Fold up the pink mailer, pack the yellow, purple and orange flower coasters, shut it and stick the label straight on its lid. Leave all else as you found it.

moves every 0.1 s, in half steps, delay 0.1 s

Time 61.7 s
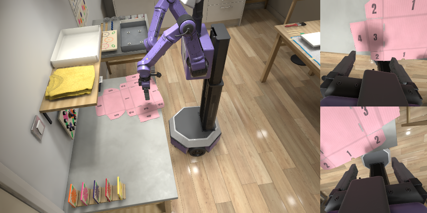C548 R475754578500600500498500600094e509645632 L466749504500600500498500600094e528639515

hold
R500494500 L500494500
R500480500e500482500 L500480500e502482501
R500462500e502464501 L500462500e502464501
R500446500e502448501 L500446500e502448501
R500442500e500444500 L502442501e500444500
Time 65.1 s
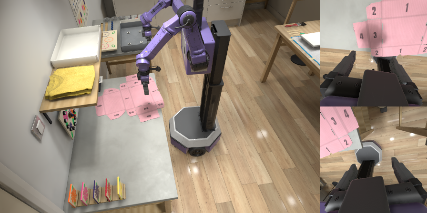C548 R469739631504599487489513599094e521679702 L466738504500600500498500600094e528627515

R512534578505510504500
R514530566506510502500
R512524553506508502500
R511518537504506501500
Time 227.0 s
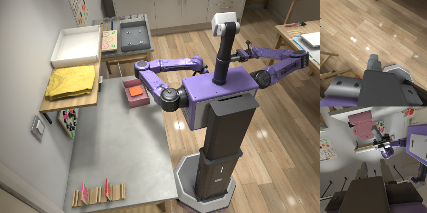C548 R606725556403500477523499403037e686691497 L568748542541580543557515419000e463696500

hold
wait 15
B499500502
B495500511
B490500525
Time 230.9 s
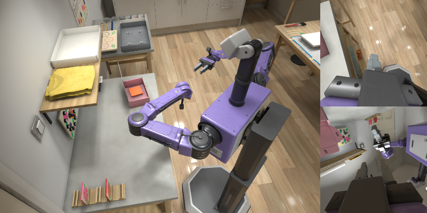C548 R552725527431500428572499431037e652691521 L527748495511580559592514462000e463696403

R503500499 B500500434
R503500499 B500500426
B500500421
L502500501 B500500417
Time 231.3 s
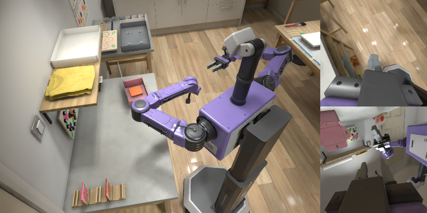C548 R575725530419500441559499419037e672691507 L545748504522580556583514447000e465696425

B500500416
B500500416
B500500420
B500499424
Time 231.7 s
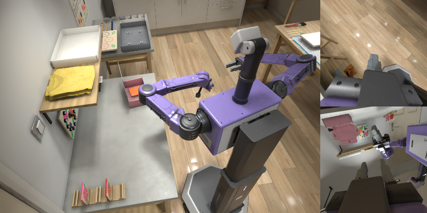C548 R605725529408500462538499408037e694691483 L570748510534580549569515429000e474696452

B499499432
B500499440
B500499450
L496500500 B500499461
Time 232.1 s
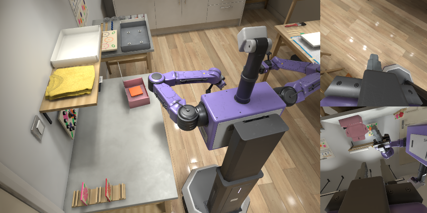C548 R630725522402500481519499402037e707691460 L591748510543580542554515417000e485696472

R496500502 L496500500 B499499474
R496498500 B500499487
R494498500 L496498498 B503499496
B509499501
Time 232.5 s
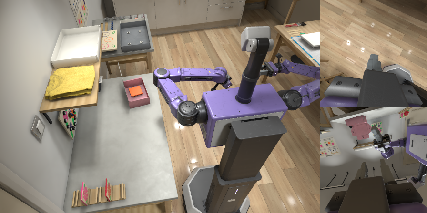C548 R639725518401500489511499401037e712691449 L600748509546580538546515413000e491696480

B517499502
B527500503
B536500505
B544500506
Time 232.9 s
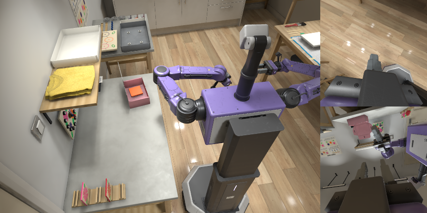C548 R639725523401500490510499401037e711691455 L600747515547580538546515412000e491696487

B550500504
B557500504
B563500504
L500502502 B568501504
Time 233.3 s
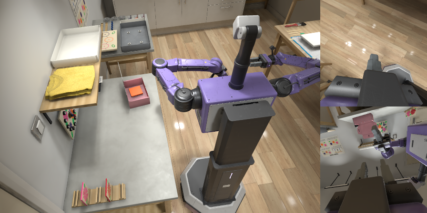C548 R637725543401500489511499401037e709691475 L598747535546580538546515412000e489696506

B571501504
B574501503
B576501501
B577501501
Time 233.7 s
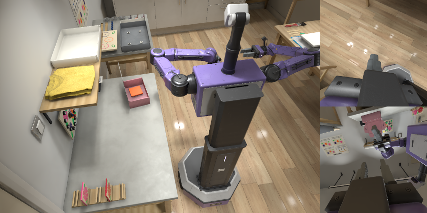C548 R633725572401500489511499401037e706691503 L594748563546580538546515413000e486696534

B576501500
B574501499
B571500499
B568500499
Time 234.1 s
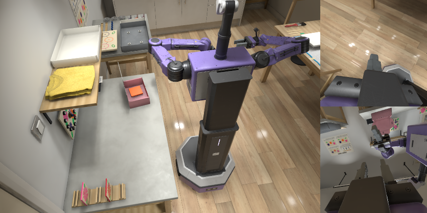C548 R630725603401500489511499401037e703691534 L591748594546580538547514413000e482696564

B563500499
B558500500
B551500500
B544500500
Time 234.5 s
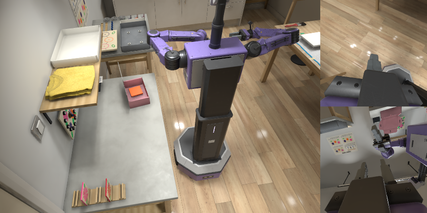C548 R627726629401500489511499401037e700691560 L588748620546580538546514413000e480696590

B536500500
B528500500
B519500500
B510500500
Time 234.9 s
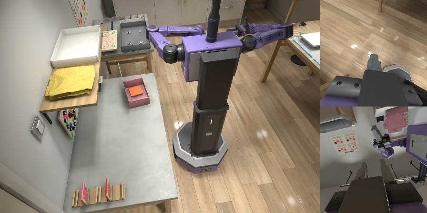C548 R626726644401500489511499401037e699691575 L586748635546580538546514413000e478696606

B503500501
B500500505
B500500512
B501500519
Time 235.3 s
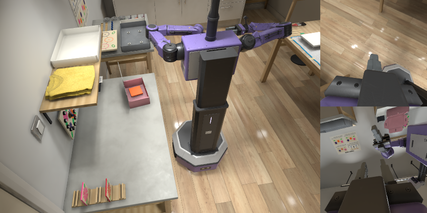C548 R625725647401500488512499401037e698691579 L586748638546580538547515413000e477696608

B501500526
B501500533
L498500500 B502500540
R498498498 L498498498 B502501546
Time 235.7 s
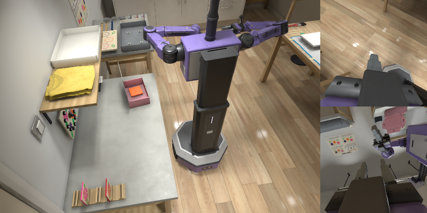C548 R617725651402500481519499402037e694691588 L578748639543580541553514416000e472696602

B502501551
B502501557
R498500500 L498500500 B503501562
R498500500 B504501567
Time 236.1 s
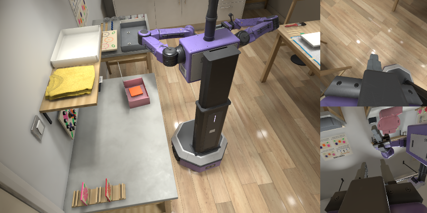C548 R599725657405500468532499405037e685691605 L563748640537580547564515425000e463696588

B504501571
L498500500 B503501575
R498500499 B503501579
B503501583
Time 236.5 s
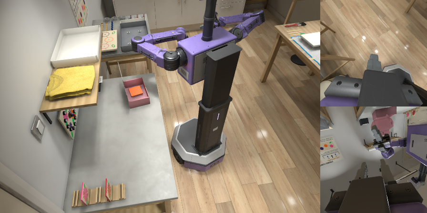C548 R573725661413500450550499413037e668691628 L541748638527580553578514439000e453696567

B504501586
L498500499 B504501588
B504501589
B504501590
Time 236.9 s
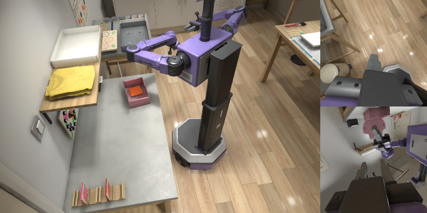C548 R542725660428500431569499428037e641691650 L516748629514580558590515459000e448696540

B504501591
R500498497 B504501592
B504501591
B504501591
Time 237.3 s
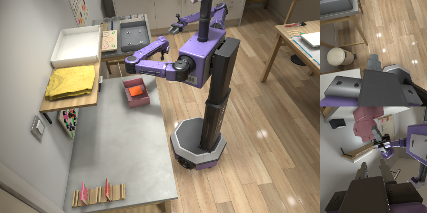C548 R510725650448500415585499448037e608691666 L492748614499580560597515483000e449696510

B503501589
B503501588
B503501586
B503501584
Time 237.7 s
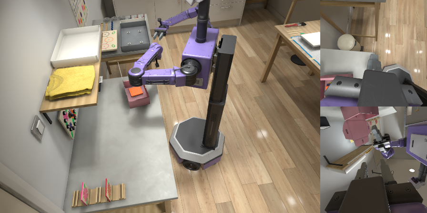C548 R481725632471500404596499471037e573691673 L474748593484580557599514508000e458696482

B503501580
B503501576
B503501572
R500500502 B503501567
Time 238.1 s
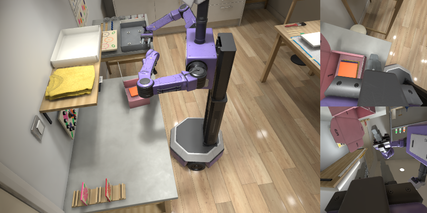C548 R460725611494500400600499494037e540691671 L462748571471580552594514530000e472696459

B502501563
B502501557
B502501552
B502501547
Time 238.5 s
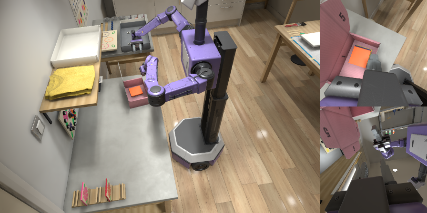C548 R447725591511500401599499511037e515691665 L456748552462580546587514546000e486696444

L500500502 B501501540
B501501534
R502500502 B501501528
B500501522
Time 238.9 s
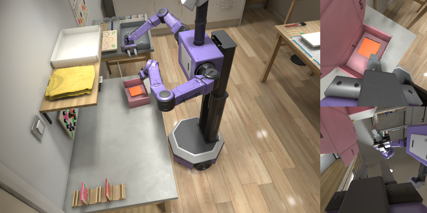C548 R441725577523500403597499523037e500691658 L454748539457580541581514556000e496696435

R502500502 B500501514
L500500502 B500501508
R502498502
L500500502
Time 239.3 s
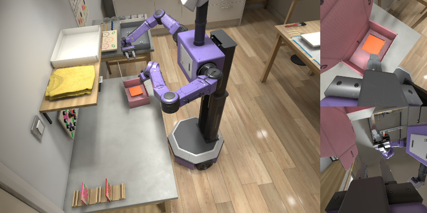C548 R439725572528500404596499528037e494691655 L454748534455580539579515560000e501696432

hold
hold
hold
R453500485 L481534514 B500500500
R405500469500502500500 L459568528
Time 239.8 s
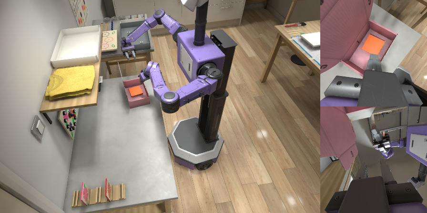C548 R439725572528500404596499528037e494691655 L454748535455580539578515560000e501696432

R364500452 L440598540e470558555
R355502443 L432610541500502500500e474570558
R394502455500502500500 L431610543e478572562
R444500472 L440602542e482564565
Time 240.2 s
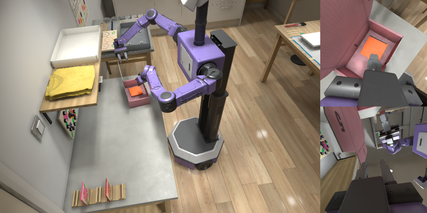C548 R422725567527500404596499527037e477685641 L446760540455580539579514560000e497703440

L459572532
L478540518
hold
hold
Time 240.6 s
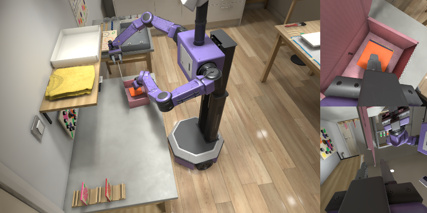C548 R415725563526500404596499526037e472685635 L438773546456580540579514559000e494711448

hold
hold
hold
R507498473 L500514502
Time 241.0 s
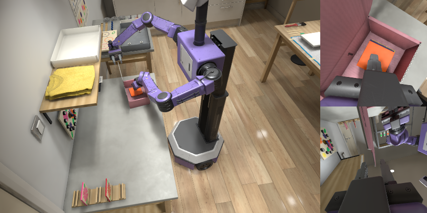C548 R415725563526500404596499526037e472685635 L438774545455580540579515560000e494711448

R513500447500500500493 L500526500
R516500435 L500532500
R515500447500500500470 L500526498
R509500469 L500516500
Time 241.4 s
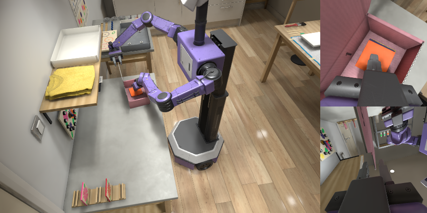C548 R416725557526500404596499526030e471684634 L438777546455580540579514560000e495713449

hold
hold
R501500492500500502500
R505500494494500516500
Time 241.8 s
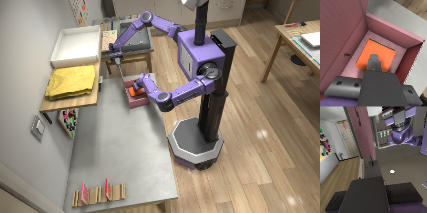C548 R417725554526500403597499526002e471684633 L438778546455580540579515560000e495713449

R511500495491500535500
R518502498482500563500
R524506500475500586500
R526512501472500606500
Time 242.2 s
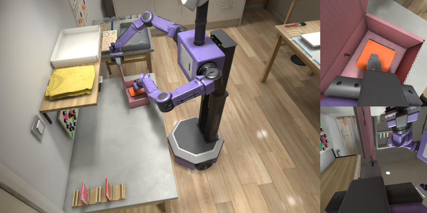C548 R419725554526500404595515526002e472684635 L437778545455580539579515560000e495713449

R526516501469500615500
R524522500468502623500
R520528500467502627500
R516532498467502629500
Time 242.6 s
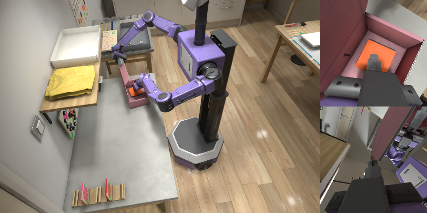C548 R423728556527499404570569519002e474687639 L437778545454580539579515560000e495713449

R510534497467502629500
R505534494468502625500
R499534492468502621500
R493530491471502610500
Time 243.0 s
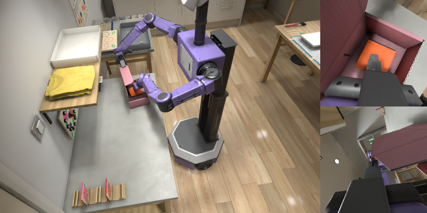C548 R425733556527499404508600502002e476691641 L437778546455580540579515560000e495713449

R491524491474502596500
R493516491483502567500
R497506494493502531500
R503492494506502478500
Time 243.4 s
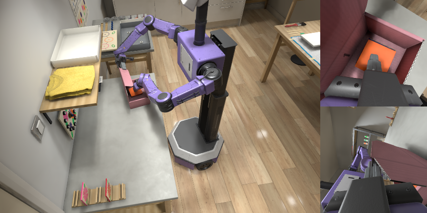C548 R424737556527500404456589487002e474694640 L437778545455580540579515560000e495713449

R506478497519502432500
R506468497528502396500
R503462494532502379538 L504508500
R497462494532502377500 L504490500
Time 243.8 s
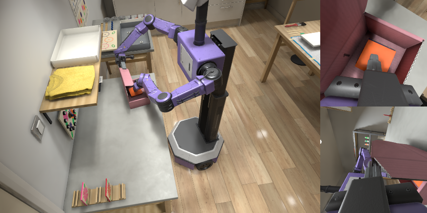C548 R425735556527500404479598495002e475693640 L437778546455580540579515560000e495713449

R492468501531502387540 L508468497503498494500e499486492
R483478532522500418520 L528438479510488481500e508470463
R478486564515500447480 L551414455518474464500e518456436
R470488577512502457500 L567410436527462450500e530454419
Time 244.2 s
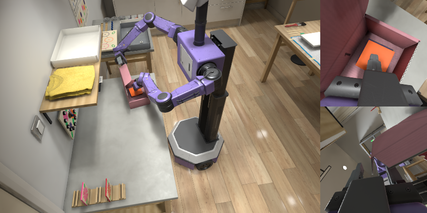C548 R424730556526500404541590512060e476689641 L439774545457581540578512561000e495711447

R467488573517504449500 L569418428530456441500e539460415
R464492561522504438500 L561434430532454439500e544470418
R464500555525504432500 L551446431532454437500e548482424
R467512549527504428500 L540456436532452437500e549490430
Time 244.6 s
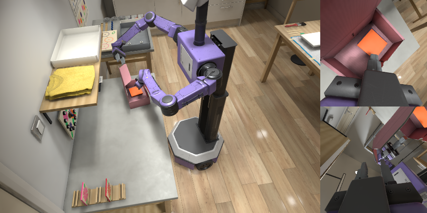C548 R419728568525502403564575518036e477688641 L449761534471585545562481576000e500705434

R469520545527504428500 L534464437532452437500e550498437
R474534540527504428500 L528470438532452437500e547504446
R477548532525504428500 L522474438534452437500
R480574522525504430500 L516478439534454437500
